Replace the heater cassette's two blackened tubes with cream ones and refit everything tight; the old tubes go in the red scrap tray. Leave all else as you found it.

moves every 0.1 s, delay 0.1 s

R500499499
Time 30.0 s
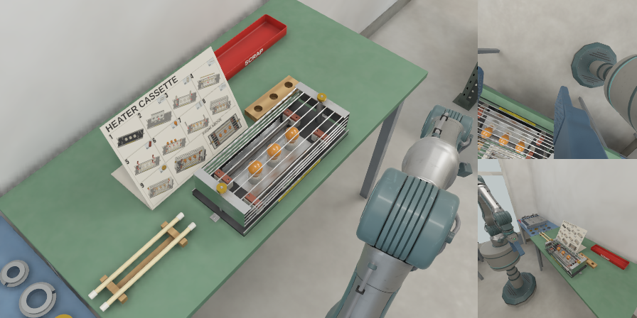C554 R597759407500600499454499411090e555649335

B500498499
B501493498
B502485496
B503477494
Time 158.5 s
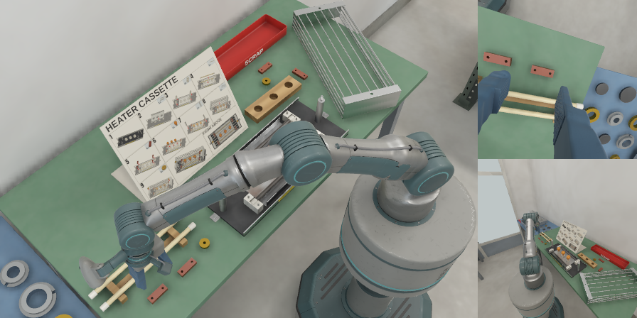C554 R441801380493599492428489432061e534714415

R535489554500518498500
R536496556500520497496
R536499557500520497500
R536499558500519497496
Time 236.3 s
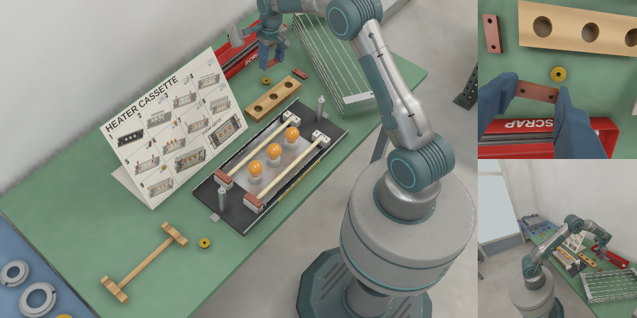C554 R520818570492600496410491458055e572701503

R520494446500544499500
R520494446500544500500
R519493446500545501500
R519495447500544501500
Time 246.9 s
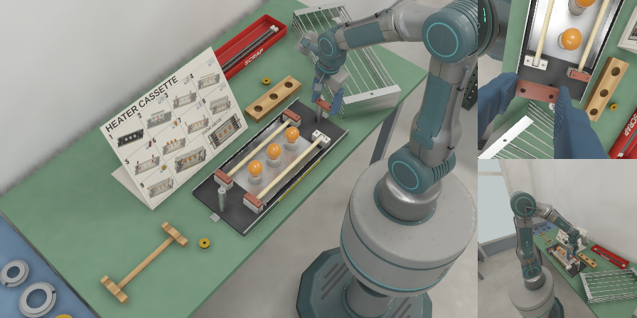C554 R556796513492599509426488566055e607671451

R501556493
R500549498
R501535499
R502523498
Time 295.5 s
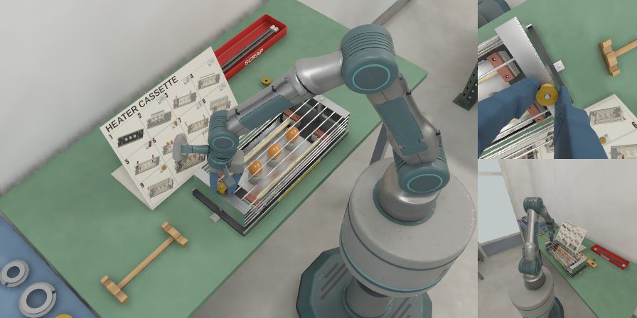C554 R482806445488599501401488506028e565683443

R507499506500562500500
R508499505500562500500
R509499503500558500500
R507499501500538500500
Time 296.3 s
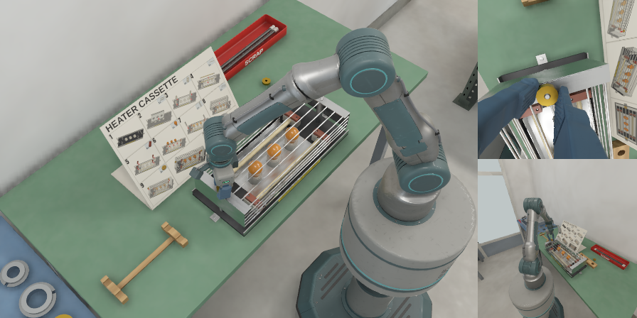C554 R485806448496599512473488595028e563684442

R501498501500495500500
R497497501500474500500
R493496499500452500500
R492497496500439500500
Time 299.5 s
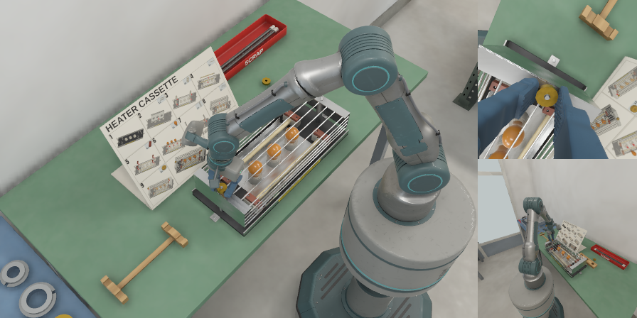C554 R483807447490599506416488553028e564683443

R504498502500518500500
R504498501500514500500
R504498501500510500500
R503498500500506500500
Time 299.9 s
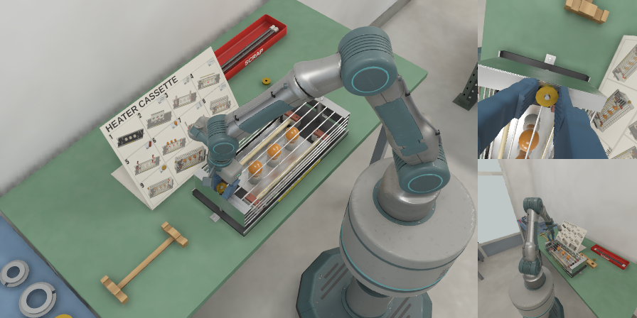C554 R483807447491599508427488568028e564683442

R503498500
hold
hold
R503498500500502500510
R503498500500502500508
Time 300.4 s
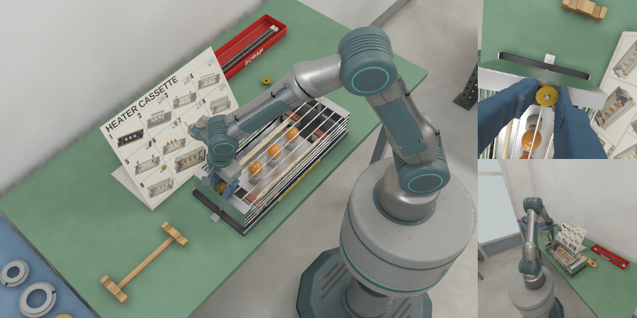C554 R483807447491599508428488569028e564683442

R503498499500501500500
hold
R502497500
R501495501
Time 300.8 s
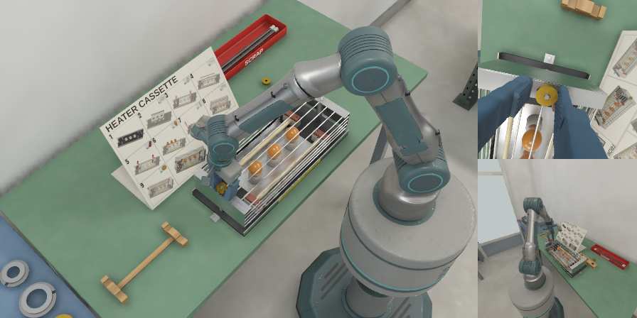C554 R483806447491599508429488569036e564683442

R501489501
R501482501
R503479509500496500500
R508480523500488499500
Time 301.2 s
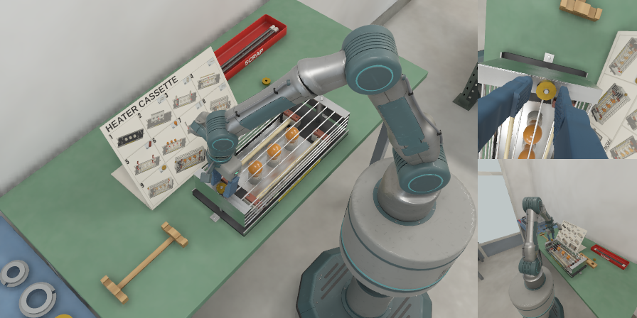C554 R483802448491599508429488569036e566682442

R513486540500480498500
R518494554500473497500
R520500561500469497500
R521502563500468498500
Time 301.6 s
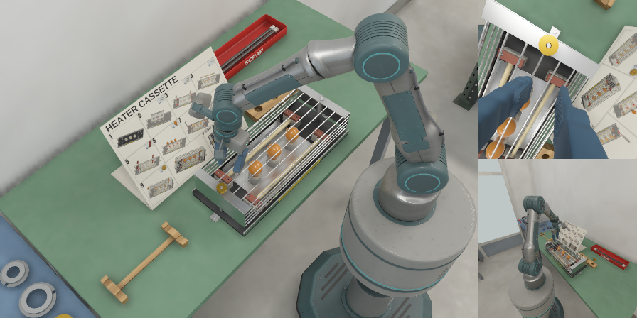C554 R489798468493600504409492540036e571680451

R521502563500468498500
R521502563500468498500
R521502563500467498500
R521502563500467499500
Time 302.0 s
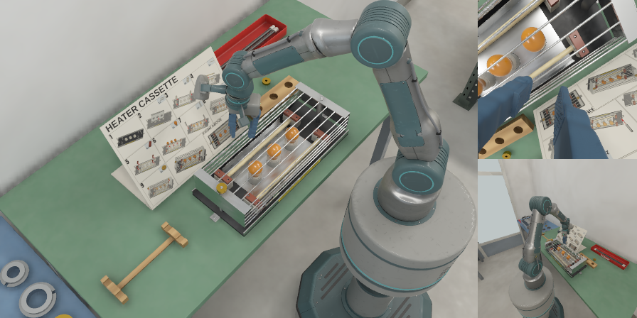C554 R496799491494600500400494501036e572680458

R521503563500467500500
R521503563500468500500
R521502563500468500500
R520502563500468500500
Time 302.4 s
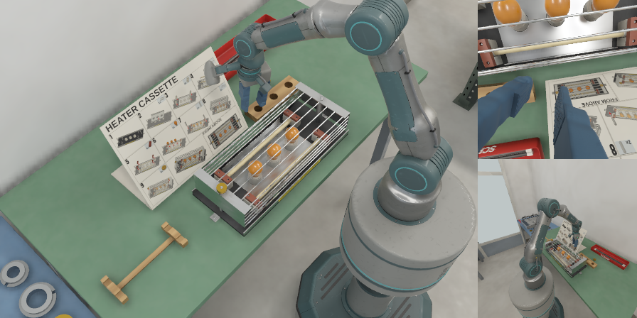C554 R505801520495600495413493452036e572684474

R520502562500467500500
R520503562499467501500
R521503562499468501500
R521503562499468501500
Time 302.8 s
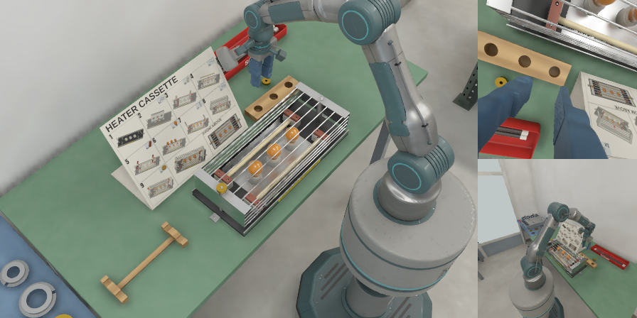C554 R512802542496600491439491421036e572689485

R519510557499470502500
R516523549499474502500
R511538533500482501500
R505547515
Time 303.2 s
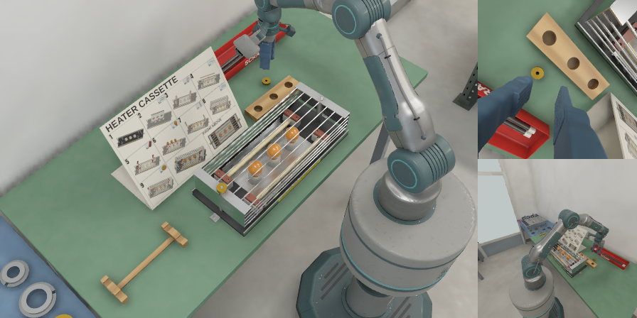C554 R519808564497599487474487404036e571700501

R501544502
R500532498501500500500
R500518498
hold
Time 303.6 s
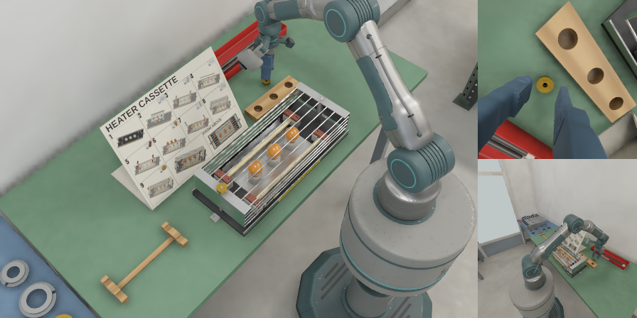C554 R520825567497599487478487403036e568709508

hold
hold
hold
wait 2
R499499498
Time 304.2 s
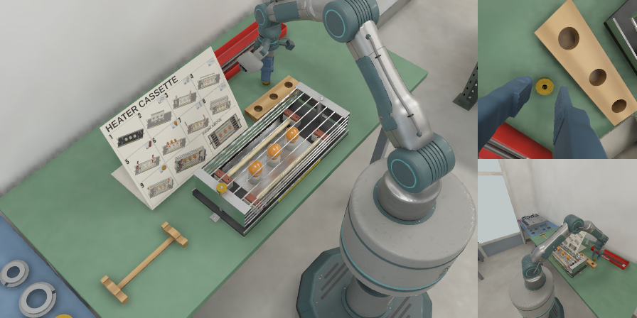C554 R520826566497599488478488403036e568709508

R499499497
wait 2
R500498499
hold
R500499499
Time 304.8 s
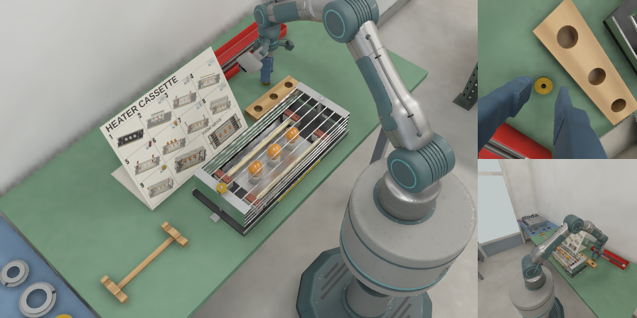C554 R519826566497599488478488403036e567709508

R501503499
R501509500
R501514500
R501517500
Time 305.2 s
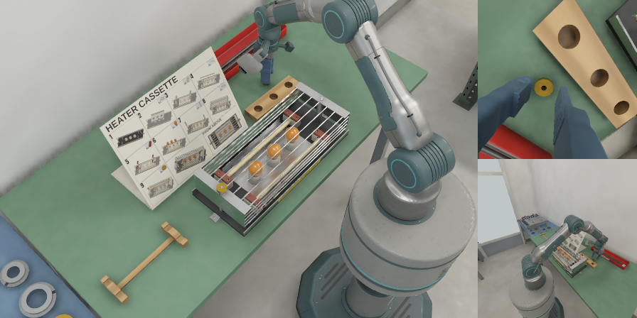C554 R519828566497599488478488403036e567710509

R501514500
R501509502
R501503502
R501501500
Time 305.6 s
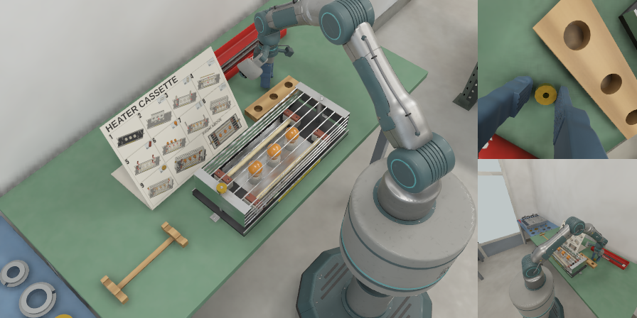C554 R519834567497599488478488403036e566713511

hold
R500499498501500500483
hold
hold
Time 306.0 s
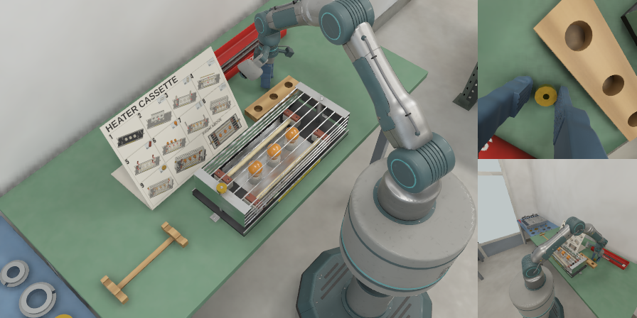C554 R520834567497599488478488403036e566714511

hold
hold
hold
R500490499
R500480499
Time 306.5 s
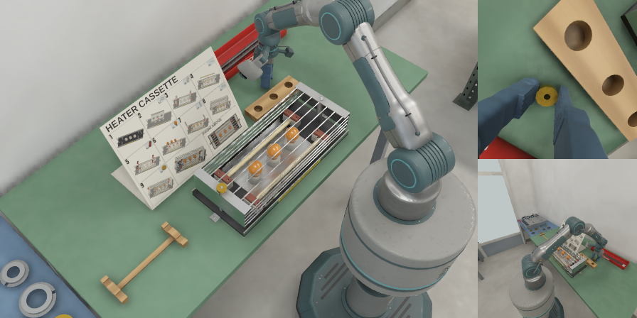C554 R520833567497599488478488403028e566713511

R501464499
R502453498500499500500
R506445495500493500500
R512446489501484500500
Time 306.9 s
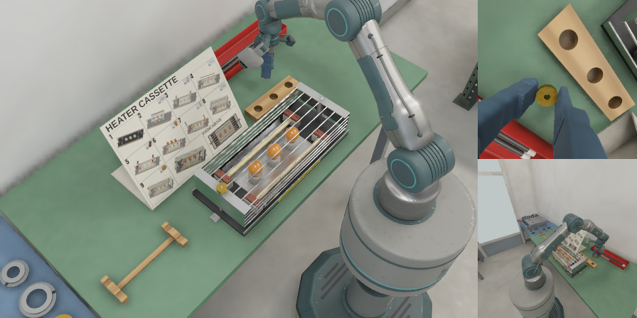C554 R520819567497599489479489403028e568708507

R521461481502472501500
R528477475503463501500
R532488472503458500500
R532489472503457499500
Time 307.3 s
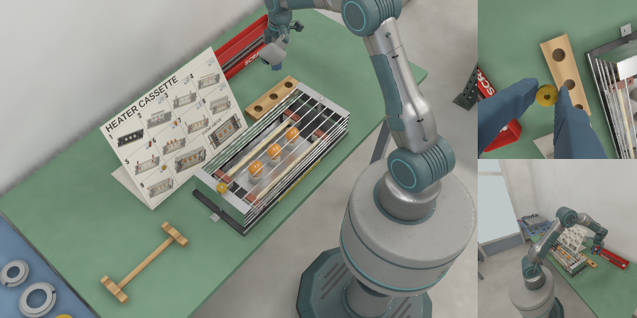C554 R529805559499600492521492403028e576695498

R532489472502457499500
R532489472501457499500
R532489472501457498500
R532490472501457497500
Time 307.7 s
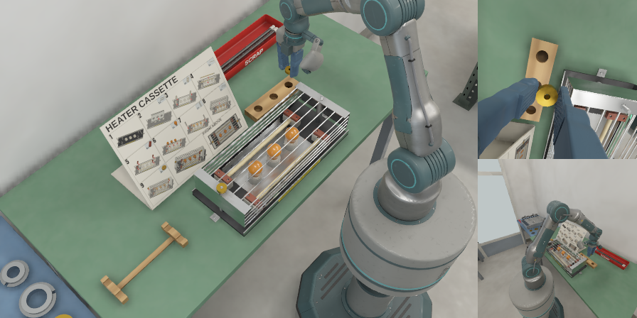C554 R542802548503600496574495433028e584685487

R531489472501457497500
R531489472500457497500
R532489472500457496500
R531491472500458496500
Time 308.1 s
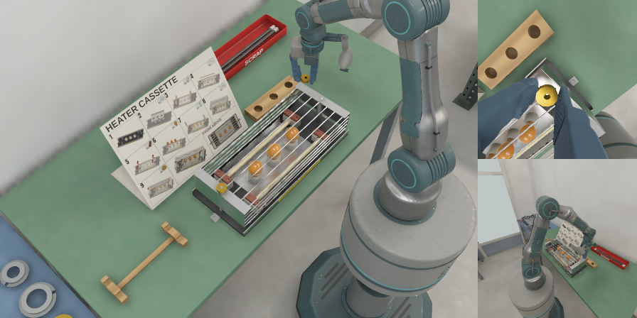C554 R554798537507600500599493487028e592678475

R527497476499464496500
R521504482499472496500
R512510490499484497500
R505512495
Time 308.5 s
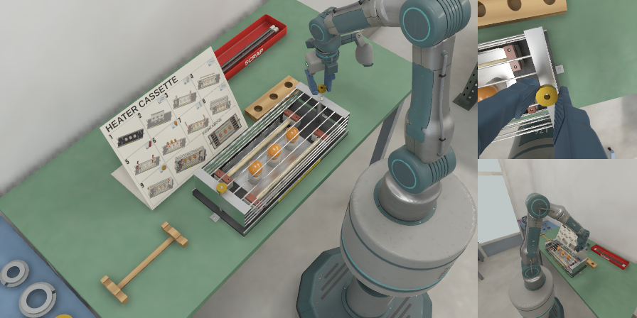C554 R565798529511599504593488534028e598674465

R501508498500499500500
hold
hold
hold
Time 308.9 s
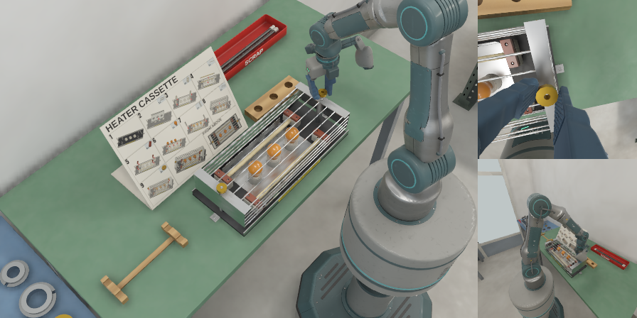C554 R565801528511599504593488536028e598674466

hold
R501500499
R501502500
R501502500
R500502499
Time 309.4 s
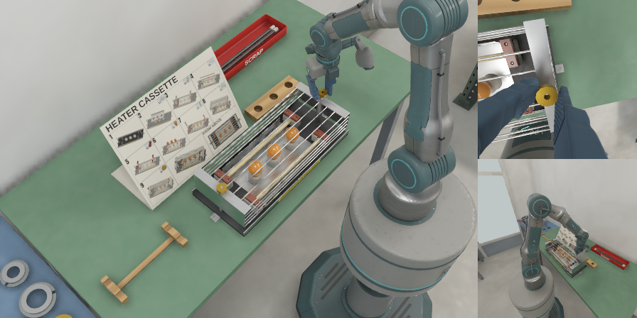C554 R565801528511599504593488536028e598674466

R500502499
R500502499
R500502499
R501502499
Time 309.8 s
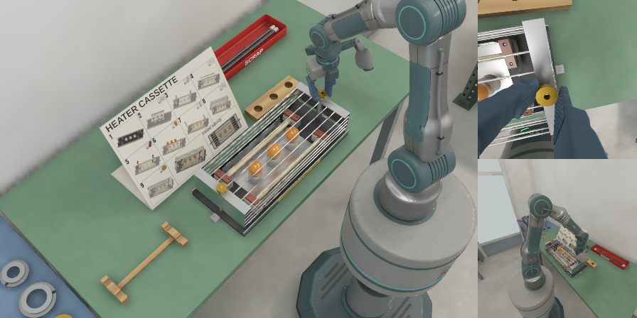C554 R565803529511599504593488536028e597675467

hold
hold
hold
R500501499
R500503499
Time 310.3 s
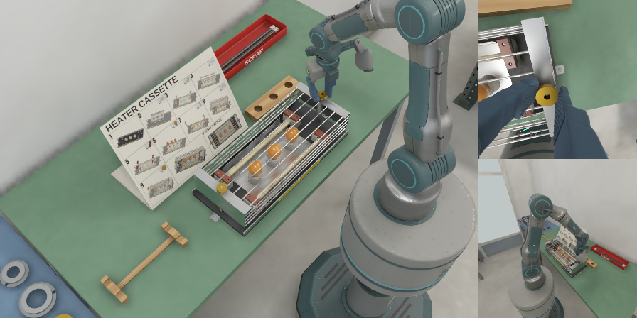C554 R565803529511599504593488536028e597675468

R500504499
R500502498500504500500
R501501495500525500500
R501500492500548501500
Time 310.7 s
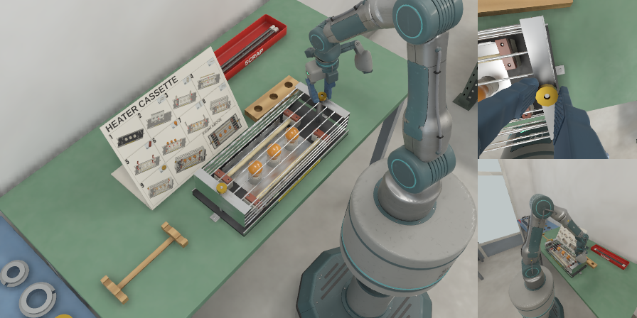C554 R565805529512599504594488531028e596675469

R500500490500561501500
R498500491500563501500
R496500491499563501500
R495500492499564501500
